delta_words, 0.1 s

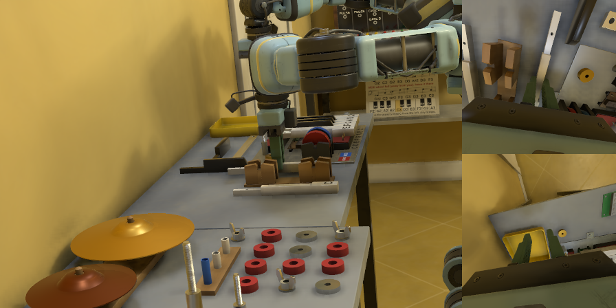R 47 363 2044, -1 100 0, 97 0 -24, 32. L 49 447 1555, 0 100 0, 24 0 97, 13. Base. Camera 468, -3 26 97, 99 11 0

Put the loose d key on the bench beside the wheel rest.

R right 0 tipaway 0 L down 5 away 1 tipaway 0 close 13
